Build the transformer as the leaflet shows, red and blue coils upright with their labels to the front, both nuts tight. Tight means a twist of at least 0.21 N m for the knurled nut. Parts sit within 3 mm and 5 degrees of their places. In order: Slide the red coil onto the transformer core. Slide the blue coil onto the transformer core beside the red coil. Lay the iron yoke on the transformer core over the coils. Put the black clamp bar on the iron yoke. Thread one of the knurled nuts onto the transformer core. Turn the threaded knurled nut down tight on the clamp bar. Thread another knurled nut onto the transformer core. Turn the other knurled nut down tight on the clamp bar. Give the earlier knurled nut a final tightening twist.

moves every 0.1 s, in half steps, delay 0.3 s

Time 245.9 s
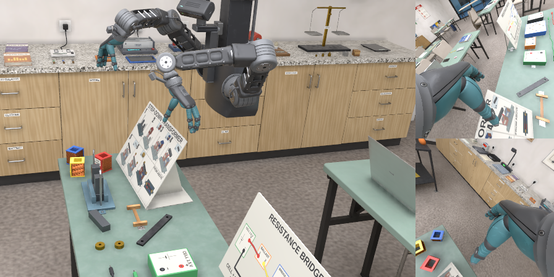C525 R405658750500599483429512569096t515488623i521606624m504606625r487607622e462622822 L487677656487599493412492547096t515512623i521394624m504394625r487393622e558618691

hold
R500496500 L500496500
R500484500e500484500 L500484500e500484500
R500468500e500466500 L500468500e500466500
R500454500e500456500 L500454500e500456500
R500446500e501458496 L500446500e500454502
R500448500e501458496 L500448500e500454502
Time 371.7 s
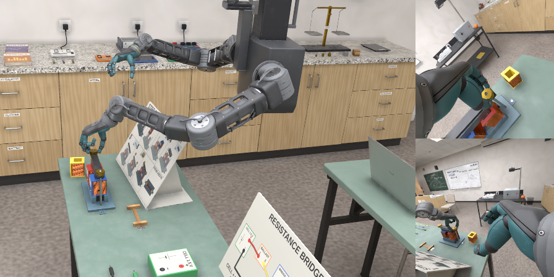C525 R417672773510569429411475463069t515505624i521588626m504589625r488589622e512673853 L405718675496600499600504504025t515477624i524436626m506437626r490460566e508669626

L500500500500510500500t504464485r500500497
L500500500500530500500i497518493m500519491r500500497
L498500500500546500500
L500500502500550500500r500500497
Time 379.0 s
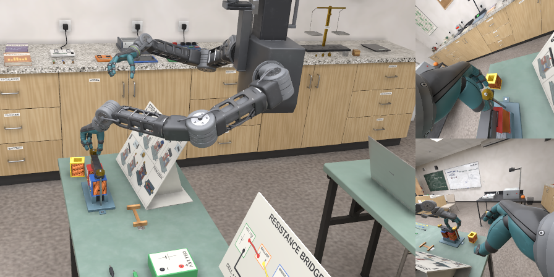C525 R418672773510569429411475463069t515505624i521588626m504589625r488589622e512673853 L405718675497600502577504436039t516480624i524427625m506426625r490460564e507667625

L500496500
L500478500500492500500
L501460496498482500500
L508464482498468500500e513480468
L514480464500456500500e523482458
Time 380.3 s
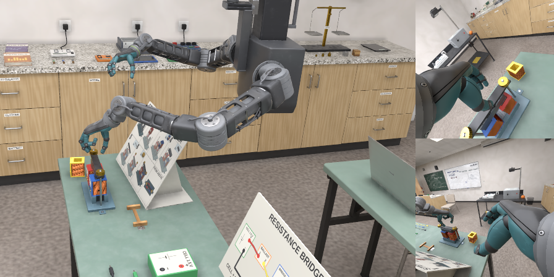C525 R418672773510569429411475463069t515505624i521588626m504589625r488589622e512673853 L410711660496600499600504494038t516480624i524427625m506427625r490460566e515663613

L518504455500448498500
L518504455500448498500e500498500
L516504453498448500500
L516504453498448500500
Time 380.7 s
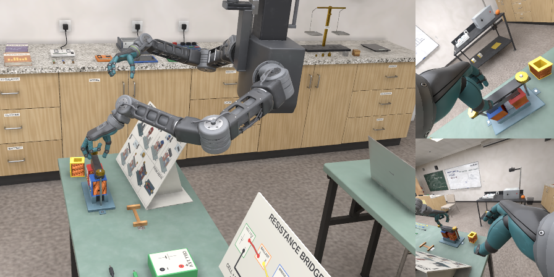C525 R418672773510569429411475463069t515505624i521588626m504589625r488589622e512673853 L414711651496600499595505532038t516480624i524427625m506427625r490460566e517665611

L517510457500450500500
L516512461500454500500
L510518473500460498500
L507522484500466498500
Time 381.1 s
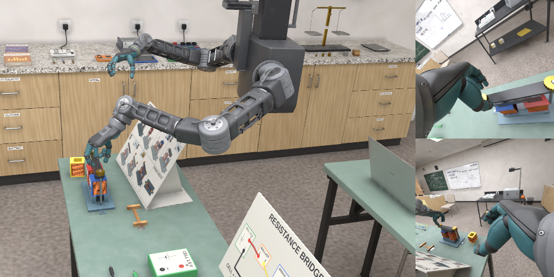C525 R418672773510569429411475463069t515505624i521588626m504589625r488589622e512673853 L417712641497600497576505565038t516480624i524427625m506427625r490460566e518665612

L501522496498474500500
L500518498498482500500
L500510500500490500500
hold
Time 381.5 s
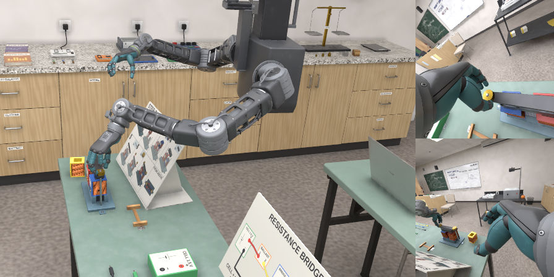C525 R417672773510569429411475463069t515505624i521588626m504589625r488589622e512673853 L419716635498600497555504583038t516480624i524427625m506427625r490460566e516667615

hold
Lt499495500i500504500m500504500
hold
Li500504500m500504500
Lt500496500i500504500m500504500
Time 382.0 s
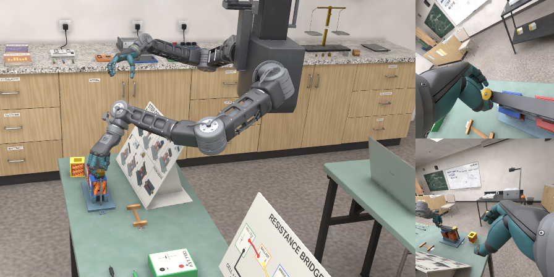C525 R418672773510569429411475463069t515505624i521588626m504589625r488589622e512673853 L419718635498600496550504587038t516480624i524427625m506427625r490460566e515669617

Lt500496500i500504500m500504500
Lt500501500i500504500m500504500
Lt500501500i500504501m500504501
Li500504500m500504500
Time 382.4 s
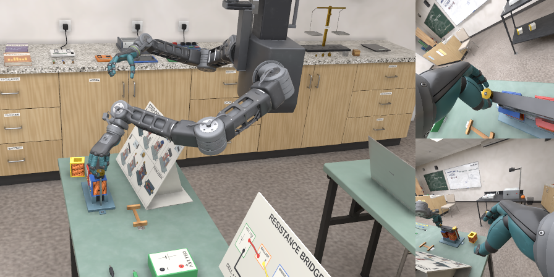C525 R418672773510569429411475463069t515505624i521588626m504589625r488589622e512673853 L419718635498600496550504587029t515475624i524431625m506431625r490460566e515669617

Li500505500m500505500
Lt500498499i500502499m500501499
Lt501483496i499507498m500507497r500500499
Lt503470490i498514495m500513494r500500497
L500500500500504500500t504462484i497519493m499518492
L500500500500522500500r500500497e512492481
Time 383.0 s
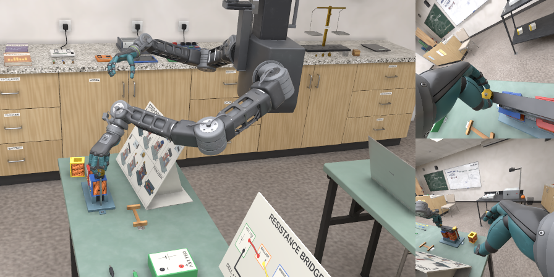C525 R417672773510569429411475463069t515505624i521588626m504589625r488589622e512673853 L419717635498600496550504587024t515476624i524437626m506436625r490460566e515669617

L500502498502544500500i496519493m499518492r500500497
L500500498502556500500
L500500498500556500500r500500497
L500500500500556500500
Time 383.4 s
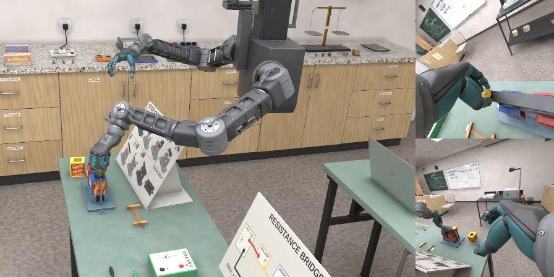C525 R418673773510569429411475463069t515505624i521588626m504589625r488589622e512673853 L419718635497600496559504581020t516472624i524438625m505438625r490460562e516668615

L500500500500558500500i497520492m500516492r500499497
L500502500500558500500e528484471
L500500500500556500500t499464485r500499498
L500500500502556500500
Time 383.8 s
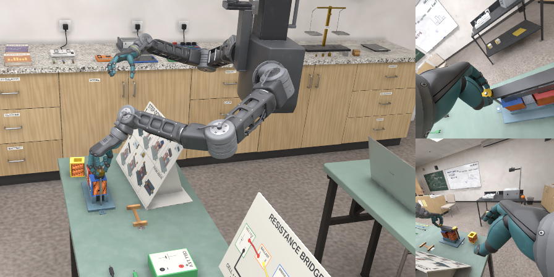C525 R418672773510569429411475463069t515505624i521588626m504589625r488589622e512673853 L419718635497600497586504551020t518472624i523437626m505438625r490460559e523666608

L500500500502558500500t498464485r500499499
L500502500500558500500
L502502500500558500500
L502500500500556500500t497464484r500499499
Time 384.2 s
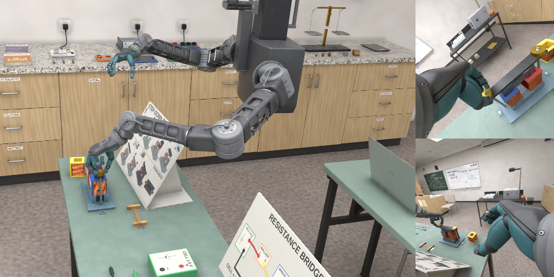C525 R417672773510569429411475463069t515505624i521588626m504589625r488589622e512673853 L419718635497600499599504512020t519472624i523437626m505438625r490458557e528664602

L502500500500552500500
L502500500500534500500
L500500500500516500500t496465485
hold
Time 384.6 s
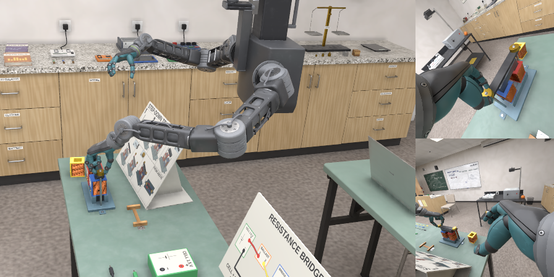C525 R417672773510569429411475463069t515505624i521588626m504589625r488589622e512673853 L419718635496600500596504472020t519472624i523437626m505438625r490457556e530662600

Lt495465484
L502500500500502498500
L502500500500514500500
L502500500500526500500t494465485e493496504
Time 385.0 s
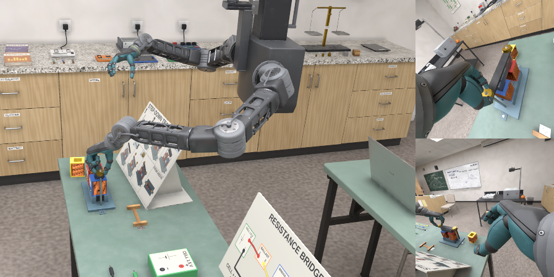C525 R418672773510569429411475463069t515505624i521588626m504589625r488589622e512673853 L419718635496600501593504462020t519472624i523437626m505438625r490457556e529662601

L502500500500532500500
L502500500500534498500
L502500500500534500500
L502500500500532500500
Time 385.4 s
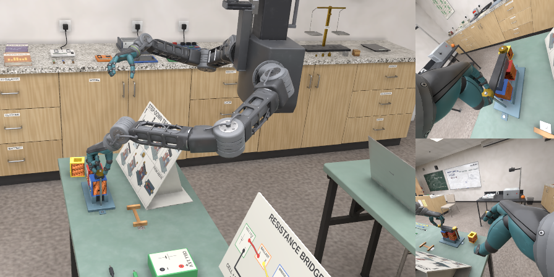C525 R418672773510569429411475463069t515505624i521588626m504589625r488589622e512673853 L419718635496600501588504452020t517472624i523437626m505438625r490457556e529662601

L502500500500520500500t493465484
hold
hold
L502500500500516498500
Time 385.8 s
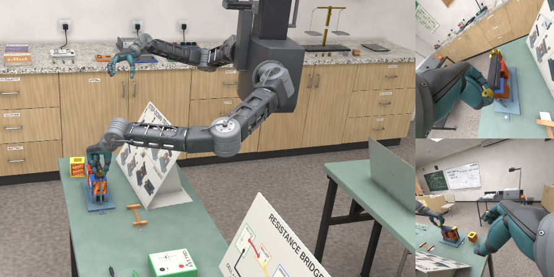C525 R417672773510569429411475463069t515505624i521588626m504589625r488589622e512673853 L419718635497600502575504434020t518472624i523437626m505438625r490457556e526663604

L502500500500528498500
L502500500500534498500t492465485
L502500500500534500500
L502500500500534500500
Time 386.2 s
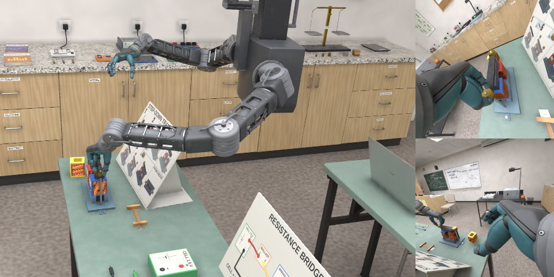C525 R417672773510569429411475463069t515505624i521588626m504589625r488589622e512673853 L419718635497600502570503429020t517472624i523437626m505438625r490457556e525663604

L502500500500532500500
L501500498500522498500
hold
Lt490465484
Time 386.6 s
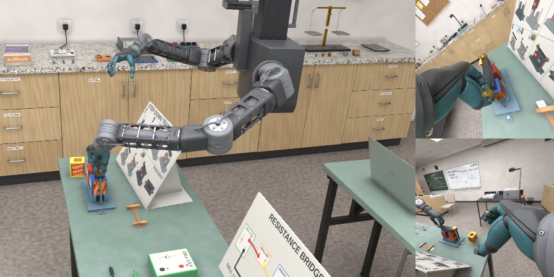C525 R417672773510569429411475463069t515505624i521588626m504589625r488589622e512673853 L420718636498600502553503415020t517472624i523437626m505438625r490457556e520663609

hold
L502500500500506500500
L502500500500516500500
L501500498500526500500
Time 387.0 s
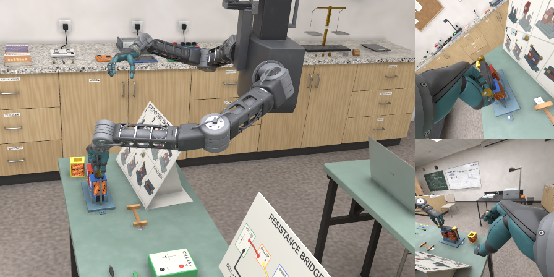C525 R417672773510569429411475463069t515505624i521588626m504589625r488589622e512672853 L420718635498600503548503412020t517472624i523436626m505438625r490457556e517663611

L501502498500534500500
L501502498498536500500
L501502498498536500500
L504502499500532498500
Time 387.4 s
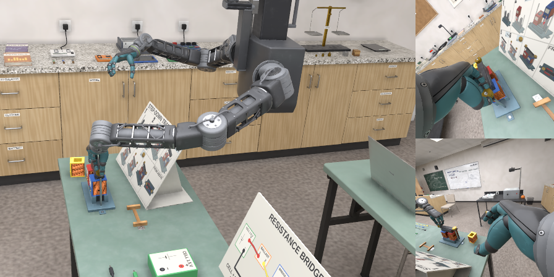C525 R417672773510569429411475463069t515505624i521588626m504589625r488589622e512673853 L420718635499600503537503407020t517472624i523436626m505438625r490457556e515663613

L508502498500520498500t516473489i497523492m500517492
L509500488498508499500t514488496
Lt514488496i498517493
Lt513487495i498519492m499517492
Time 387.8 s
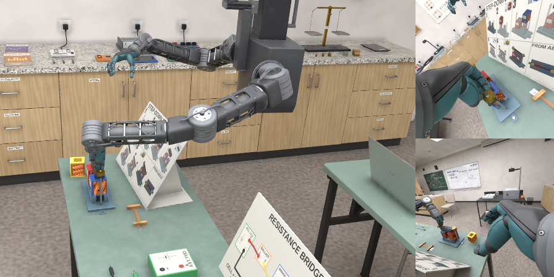C525 R417672774510570429411475463069t515505624i521588626m504589625r488589622e512673853 L419718637499600504515504401000t503448614i522443624m506443623r490457556e507660622

Lt512488495
Lt509497500i501512495m501511494r500501502
Lt506515506i504498499m505497498r500501505
Lt504529507i503487500m505486500r500503507
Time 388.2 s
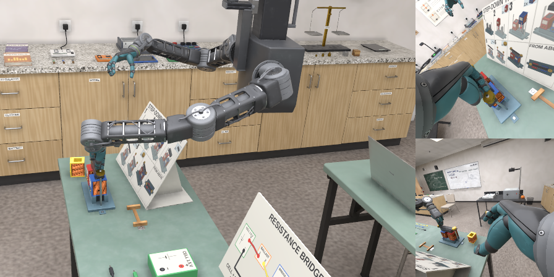C525 R417672774510569429411475463069t515505624i521588626m504589625r488589622e512672853 L419718637499600504513504401000t505447616i519443625m502443625r490457556e506660623

Lt506534508i502485500m502486500r500502507
Lt508539508i502486500m501489501r500501505
Lt510534506i502494501r500500504
Lt513532504r500500502
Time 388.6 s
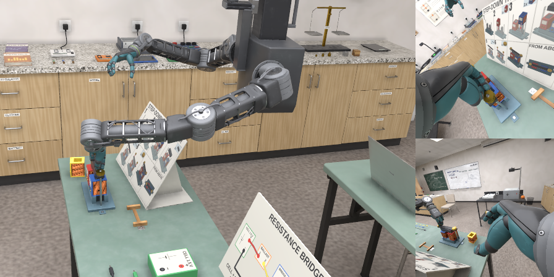C525 R417672773510569429411475463069t515505624i521588626m504589625r488589622e512672853 L419717637499600503512503401003t506453617i522436625m505435624r490459561e506660623

Lt505504501
Lt499491500
Lt496487500
hold
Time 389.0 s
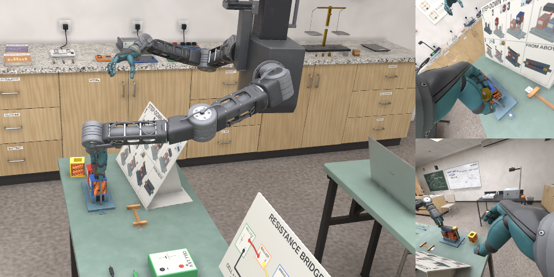C525 R418673773510569429411475463069t515505624i521588626m504589625r488589622e512673853 L420718635500600503513503401050t519492625i524426626m506427625r490460566e507660622

hold
L496498501500470500500e534508459
L496496501500442500500
L504500499500426500500
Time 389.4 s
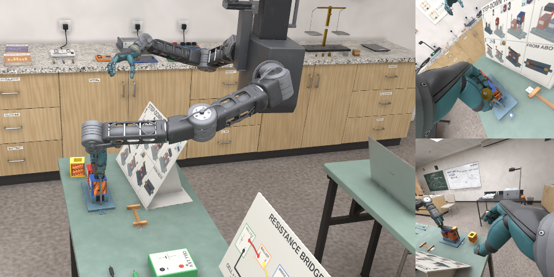C525 R418672773510569429411475463069t515505624i521588626m504589625r488589622e512673853 L420718635499600503513503401038t515480625i524427626m506427625r490460566e506660622

L502500500500420502500
L500500502500418502500
L500498502500420502500e553490455
L500500502502422501500
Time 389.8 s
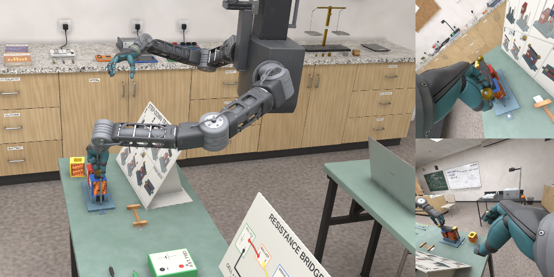C525 R418673773510569429411475463069t515505624i521588626m504589625r488589622e512673853 L420718635498600501552502414038t515480625i524427626m506427625r490460566e516662611

L500500502502424501500e529508483
L499500502502424501500e520530499
L498500500500420500500
L498500500500418500500
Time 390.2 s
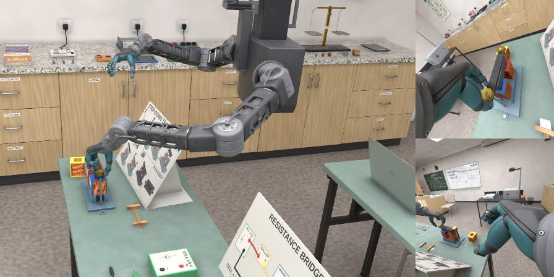C525 R418672773510569429411475463069t515505624i521588626m504589625r488589622e512673853 L419718635497600501590503456038t515480625i524427626m506427625r490460566e528661602

L498500499500418500500
L500500500500418500500
L500502500498416500500
L500504500498416499500
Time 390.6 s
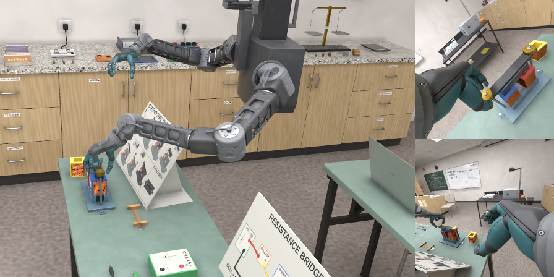C525 R417672773510569429411475463069t515505624i521588626m504589625r488589622e512672853 L419717636496600500599504512038t515480625i524427626m506427625r490460566e530666602

L500502500500416498500
L500500500500428498500e450508551
L500500500498458499500
hold
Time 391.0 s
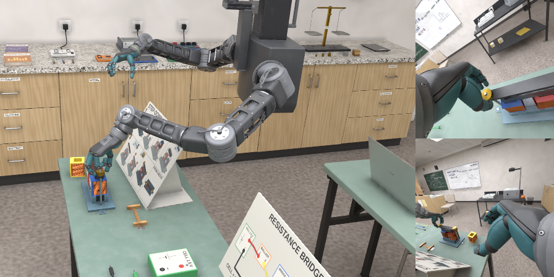C525 R418673773510569429411475463069t515505624i521588626m504589625r488589622e512672853 L419718635496600498576504565038t515480625i524427626m506427625r490460566e523671610

hold
hold
hold
Lt500496500i500507500m500505500
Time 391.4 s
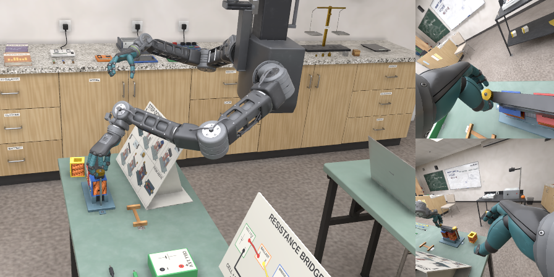C525 R418672773510569429411475463069t515505624i521588626m504589625r488589622e512673853 L419717635497600496556504583038t515480625i524427626m506427625r490460566e517672616

hold
Lt500496500i500507500
Lt500495500i500507500m500505500
Lt500495500i500507500m500505500
Lt499500500i499507500
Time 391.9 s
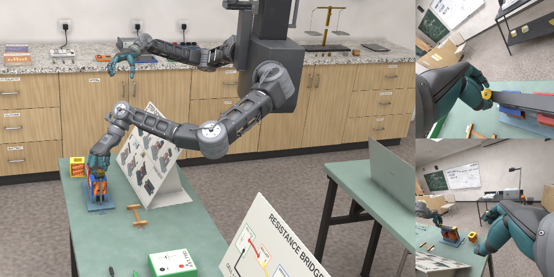C525 R418672773510569429411475463069t515505624i521588626m504589625r488589622e512673853 L419718635498600496556504582030t515477625i524433626m506431625r490460566e517672617

Li499502499
Lt501486496i498508497m500505498r500500499
Lt503470490i498514494m500510495r500500497
Lt504460483i497520492m500516492
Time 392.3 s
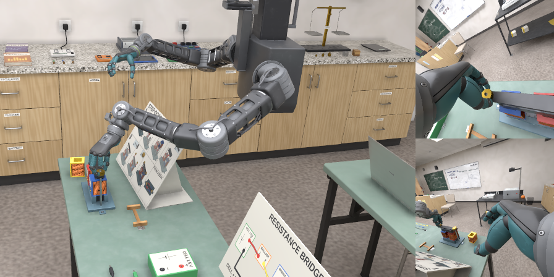C525 R417672773510569429411475463069t515505624i521588626m504589625r488589622e512673853 L419717635498600496556504582025t515476625i524438627m506435625r490460566e517672617

L500500500500508500500i497521492r500500497
L500500500502526500500r500500497
L502502500502544500500m498516492
L502500500500552500500i494517493m498517492r500500497
L502500500500552500500
